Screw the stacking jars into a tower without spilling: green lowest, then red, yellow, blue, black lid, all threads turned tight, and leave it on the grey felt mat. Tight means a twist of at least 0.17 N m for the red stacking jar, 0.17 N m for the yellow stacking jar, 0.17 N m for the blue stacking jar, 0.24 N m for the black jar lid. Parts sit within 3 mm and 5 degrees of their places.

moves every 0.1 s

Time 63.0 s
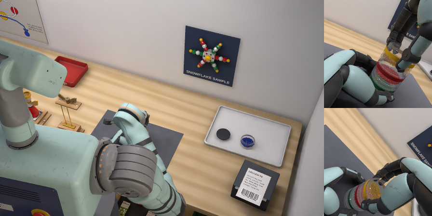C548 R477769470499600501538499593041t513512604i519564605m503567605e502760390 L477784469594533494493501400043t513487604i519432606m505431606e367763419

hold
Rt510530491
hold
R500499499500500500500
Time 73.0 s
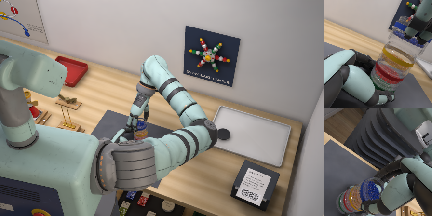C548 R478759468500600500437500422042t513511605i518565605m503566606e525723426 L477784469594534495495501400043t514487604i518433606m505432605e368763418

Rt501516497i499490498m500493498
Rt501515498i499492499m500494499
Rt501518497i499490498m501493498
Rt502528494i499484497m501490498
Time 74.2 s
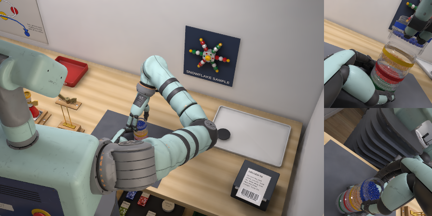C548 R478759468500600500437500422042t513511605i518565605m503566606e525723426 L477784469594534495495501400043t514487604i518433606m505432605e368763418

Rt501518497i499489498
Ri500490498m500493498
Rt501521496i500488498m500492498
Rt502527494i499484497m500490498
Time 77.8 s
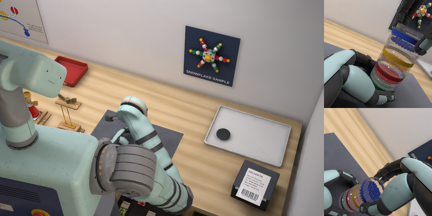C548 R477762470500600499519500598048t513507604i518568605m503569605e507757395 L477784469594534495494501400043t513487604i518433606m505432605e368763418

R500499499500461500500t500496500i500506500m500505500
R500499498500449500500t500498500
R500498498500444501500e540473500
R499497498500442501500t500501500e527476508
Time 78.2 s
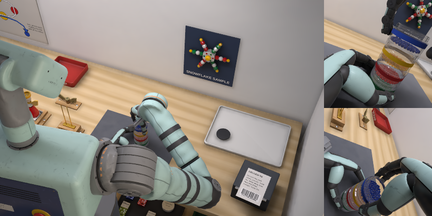C548 R477763469502600499446501584056t513505605i518573605m503573605e526746394 L477784469594534495495501400043t513487604i518433606m505432605e368763418

R499497499500442501500i499500500e518478517
R500497499499442501500e510479526
R500497499499442501500 Lt504463487m498515497
R500497500499442502500e497479539
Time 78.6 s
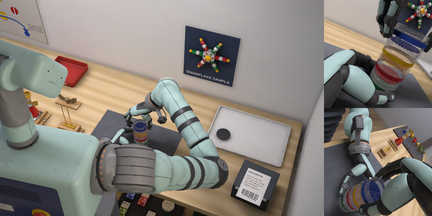C548 R478762469501600500401501511055t513505604i517573605m503573605e531737404 L477784469594534495495501400043t514487604i518433606m504432605e368764418

R500497500499441501500
R499497499499441500500i500499500m500499500
R500497499499447500500t500505500i500495500m500495500e485478539
R500497500500456500500
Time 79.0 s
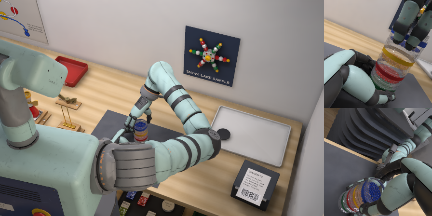C548 R478762468500600500424500435050t513507605i517570605m503570605e527727421 L477784469594534495495501400043t515487604i518433606m502431605e368764418

R499498500500471500500t500505500i500495500m500495500
Rt500499500i500495500m500495500
R499498499500497500500i500495500m500495500 Lt501463487
Rt499510499i500495499m501498499
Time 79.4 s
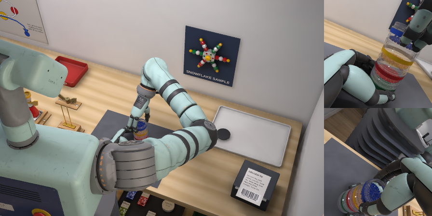C548 R478762468500600500437500422046t514507605i517565605m503566606e525724426 L477784469594534495495501400043t515487604i518433606m502432605e368764418

Rt500526496i500488498m501495499
R499499500t502538489i500480495m500490497
Rt502538488i500478494m500488496
Rt502538487i499475493m500485496
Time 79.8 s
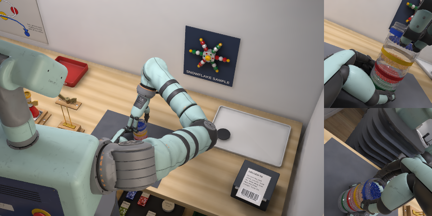C548 R478762469500600500437500422041t514512604i518564605m503567605e525724426 L477784469594534495495501400043t515487604i518433606m502431605e368764418

Lt500463487m501515497
Rt502533490i499478494m501486497
Rt501530492i499481495m501488497
Rt501526494i499484497m501490498
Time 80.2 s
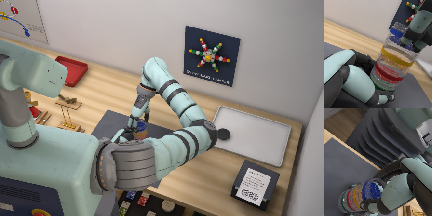C548 R478762469500600500437500422041t514512605i518564605m503567605e525724426 L477784469594534495495501400043t514487604i518433606m504431606e368763418

Rt500519496i499489498m500492498
Rt499512498i499493499m500494499
Rt499509499i499494499m500495499
Rt499512499i500492499m500494499
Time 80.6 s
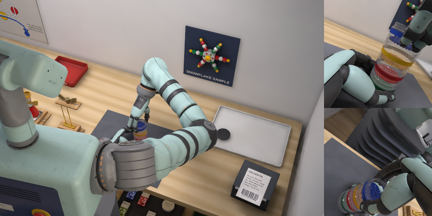C548 R478762469500600500437500422043t514510604i518565605m503567605e525724426 L477784469594534495495501400043t514487604i518433606m504431606e368763418

Rt500519497i500489498m500493498
Rt501528494i499484497m501490498
Rt502535490i499479494m501487497
Rt502538487i499476493m501486496
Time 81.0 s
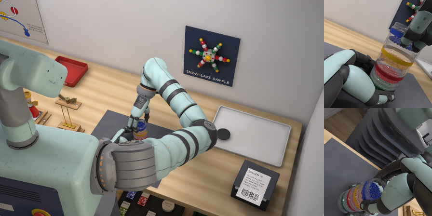C548 R478762469500600500437500422041t514511604i518564605m504566605e525724426 L477784469594534495495501400043t514487604i518433606m504431606e368763418

R499498500500507500500t502536488i499477493
R499499499500522500500t501529493i499482496m500489497
R498499499500537499500t500523495i499486497m500491498
R499499499500549500500t500521496i499488498m500492498e511522466
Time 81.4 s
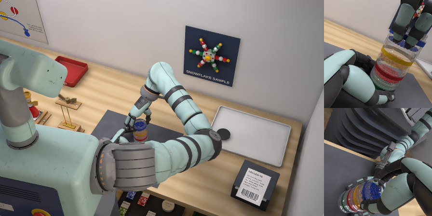C548 R477762468501600500411501454042t514511605i518564605m503566605e528727421 L477784469594534495495501400043t514487604i518432606m504431606e368763418

R499499500500555500500t500516498i500491499m500493499
R499499500501557500500e509523459
R499500500501558500500t500518497i500489498
R499500501501557500500t500523496i499486497m501491498e501520464
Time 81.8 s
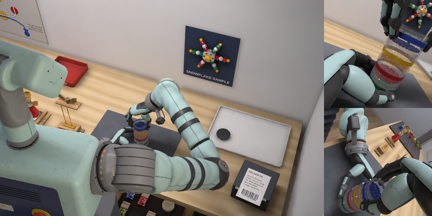C548 R477762469501600499408501539042t514511605i518565605m503567606e532737403 L477784469594534495495501400043t514487604i518432606m504431606e368763418

R499499501501557500500t501529493i499481496m501488497e494520471
R499500501501557500500t502533490i499479494m500487496e488520479
R499500501501557500500e480521488
R500499501500558499500t502532491 Lt499463487
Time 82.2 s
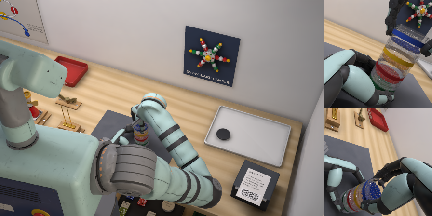C548 R477762469500600499471501596041t514512604i519564605m503567605e526746394 L477784469594534495495501400043t513487604i518432606m504431606e368763418

R501499501500554499500t502531492i498481495e460526505
R501499501501546499500t501528493i498483496m501489497
R500499500501532499500t500516498i499490499m500494499
R500499499500514498500t500502500i501499500m500499500
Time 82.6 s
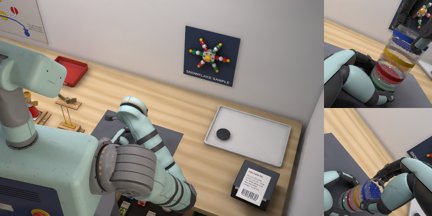C548 R477762470499600500529500596042t514511605i518565606m503567605e510756395 L477784469594533495494501400043t512487604i518433606m504431606e368763418

R500499499t500499500i501500500m500501500
Rt500499500i500501500m500502500
R500499499500492500500t499499500i500502500m500502500
R499499499500478500500t499498500i500502500m500503500
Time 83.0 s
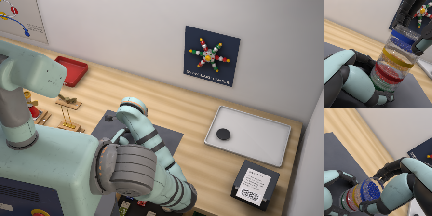C548 R477762469500600500522500598047t515508605i519567606m503569605e510756396 L477784469594533495495501400043t512487604i518433606m504431606e368763418

R500499499500464500500t498494500i499507500m500506500
R500499499499451500500t499495500m500504500
R499499498499444500500t499498500e540470499
R499498499500442501500t499501500i499501500
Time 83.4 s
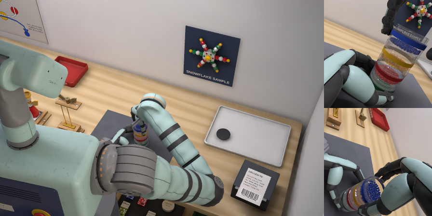C548 R477763469502600499450502587057t513504605i518573606m503573605e528744394 L477784469594534495495501400043t512487604i518433606m504431606e368763418

R500498499500441502500e519477513 Lt502463487m500516496
R500497499499441502500e509480523
R500497500499441501500
R500497500499441501500e495481538
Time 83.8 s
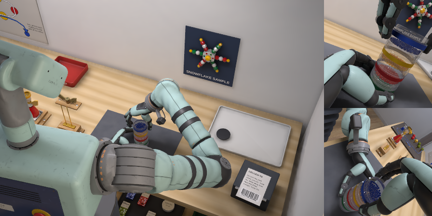C548 R478763469502600500401502516056t513505605i517573606m503573605e533735403 L477784469594534495495501400043t512487604i518433606m504432605e368763418

R500497500499442501500
R499497500499441501500
R500497500499445501500t500503500i500497500m500495500
R500497500500454501500t500509500i500491500m500489500
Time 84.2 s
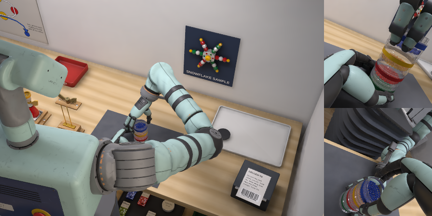C548 R478762469501600500422500437052t513506605i517572606m503571606e528726421 L477784469594534495495501400043t512487604i518433606m504432605e368763418

R500497500500468501500t500510500i500490500
R499497500499485500500t500508500i500496500m500495500
Rt500504499i500498499m500498499
Rt500518497i500488498m501493498
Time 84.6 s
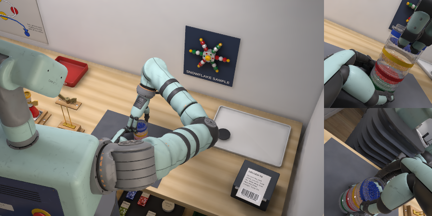C548 R478762469500600500437500422045t514509605i518567605m503567606e526722427 L477784469594534495495501400043t512487604i518433606m504432605e368763418

Rt501532492i500479495m501488496
Rt502537489i499477494m501486496
R499498499t502538488i499475493m501484496 Lt503463487
R499497499i499475493m501483495
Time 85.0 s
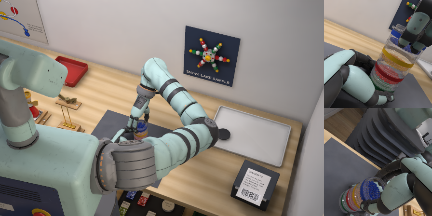C548 R478762469500600500437500422042t513511605i518565605m503566605e526722427 L477784469594534495495501400043t513487604i518433606m504432605e368763418

R499497499t502538487
Rt502537488i498476493m501484495
Rt502534490i498479494m500486496
Rt501530492i498481495m500487496
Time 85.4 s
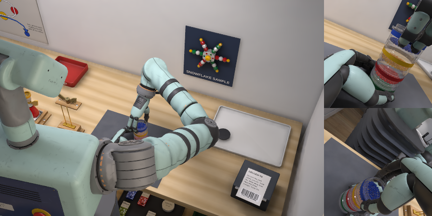C548 R478762469500600500437500422042t513511605i518565605m503565605e526722427 L477784469594534495495501400043t513487604i518433606m504432605e368763418

Rt501527494i499483497m501488497
Rt501524495i499485497m501489497
Rt501523495i499486497
Rm501490497
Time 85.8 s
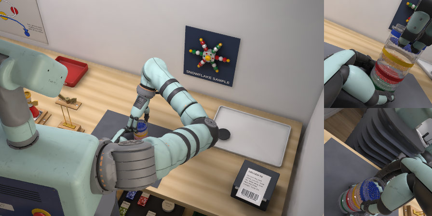C548 R478762469500600499437500422042t513510605i518565605m503565606e526722427 L477784469594534495495501400043t513487604i518433606m504432605e368763418

Rt501525495i499485497m501489497
Rt502530493i499482496m501488497
R499497499500508500500t503537489i499477494m501485496e501507495
R499497499501523500500
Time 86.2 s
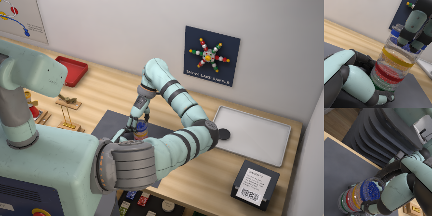C548 R478762469500600499429500429042t513510604i518564605m503565606e526723426 L477784469594534495494501400043t513487604i518433606m504432605e368763418

R498498499501538500500
R498498499500549500500t503535490i499479494
R499498499500556500500t503534491i499480495m501486496e514521460
R499498499501558500500t502531492i499481495m501487496
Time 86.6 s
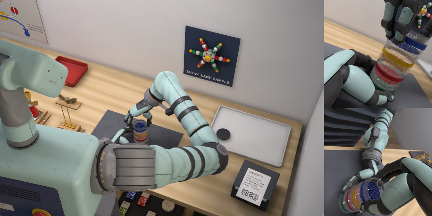C548 R477762469501600499400501498042t512510605i518564605m503565606e532731412 L477784469594534495494501400043t513487604i518433606m504432605e368764418

R499498500501558500500t502529493i499483496m501488497e508518460
R499498500501558500500t503527494i499484497
R499498500501558500500i499485497m501489497e497517472
R499498500501558500500t503526495e488520480
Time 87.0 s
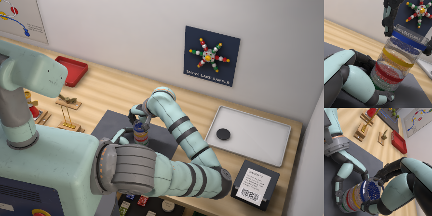C548 R477762469500600499435501576042t513510605i518565605m503565606e533739397 L477784469594534495494501400043t513487604i518433606m504432605e368764418

R499498500501558500500t502525495
R499498500501558499500t502526495e470526501
R499498500501551499500t503527494i499484496
R499498500501539499500t505530493i498482496m500487496
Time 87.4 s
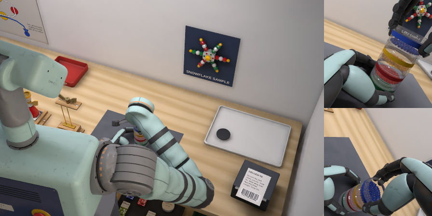C548 R477762469499600500508500600042t508510604i519564605m504566606e522749395 L477784469594534495494501400043t513487604i518433606m505432605e368764418

R500497500500527499500t508531492i498481495m500486496 Lt504463487
R500498499500517499500t510532492
R500498499500510499500t511531492
hold
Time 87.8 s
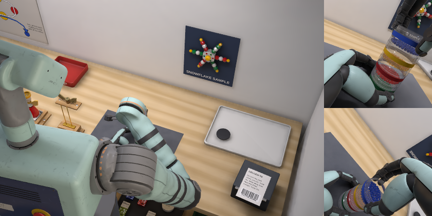C548 R477762470499600500529500596042t506511604i519564605m505566606e513754397 L477784469594533494494501400043t513487604i519432606m505432605e367763419

Rt514530493i497483496m499486496
hold
Rt515529493i497484496
Rt515528494
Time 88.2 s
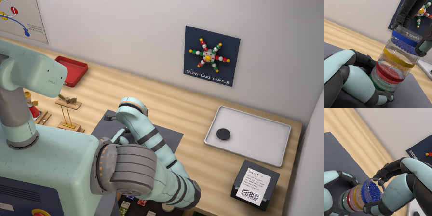C548 R477762470500600500529500596042t508510604i519564605m504566606e512754397 L477784469594533494493501400043t513487604i519432606m505431606e367763419

Rt516527494i497485497m500487497
hold
Rt515528494
Rt515529493i498483496m499487496
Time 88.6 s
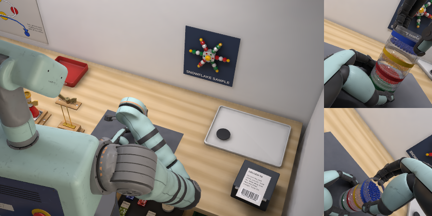C548 R477762470500600500529500596043t510510604i518565605m504566606e512754397 L477784469594533494493501400043t512487604i519432606m505431606e367763419

hold
hold
Rt514530492i498482496
Rt510530492 Lt506463487i499525493m498516496
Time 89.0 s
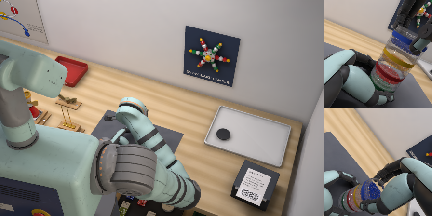C548 R477762470500600500529500596042t515511605i517564605m503566606e512754397 L477784469594533494493501400043t512487604i519432606m505432606e367763419

Rt509531491i499482495m500487496
Rt509531492i499482496
hold
hold
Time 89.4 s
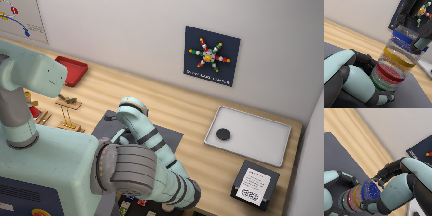C548 R477762470500600500529500596042t515511605i518564605m503565606e512754397 L477784469594534494493501400043t513488604i520433606m503431606e367763419

Rt509529492i499483496
hold
Rt508528493
hold
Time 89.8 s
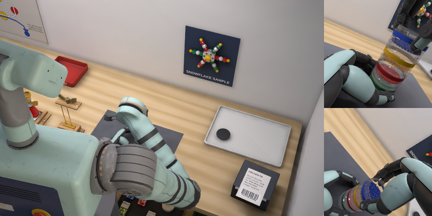C548 R477762470500600500529500596041t514511605i518564605m503566606e512754397 L477784469594534494493501400043t514488604i520433606m503431606e367763419

hold
hold
Ri498484497
hold
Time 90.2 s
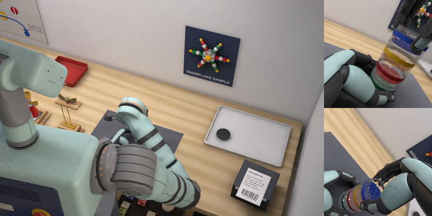C548 R477762470500600500529500596041t514511605i518564605m503566606e512754397 L477784469594534494493501400043t514488604i520433606m503431606e367763419

Rt504514499i499492499m500494499
Rt500499500i500500499m500499500
R499498499500501500500i500501500m500501500
Rt501499500i500502500m500501500
